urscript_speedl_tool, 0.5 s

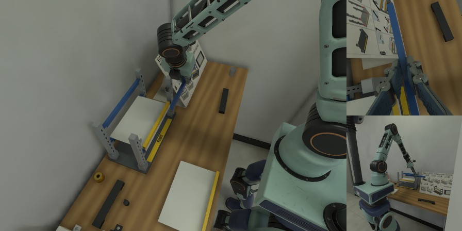R 34 516 591, 18 87 47, 93 0 -36, 11. Base. Camera 1564, -2 79 62, 100 3 0

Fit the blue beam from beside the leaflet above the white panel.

speedl(in_tool([-0.131, -0.067, -0.175, 0.00, 0.00, 0.00]), a=5)
rq_move(254)
set_base([0.000, 0.000, 0.000])
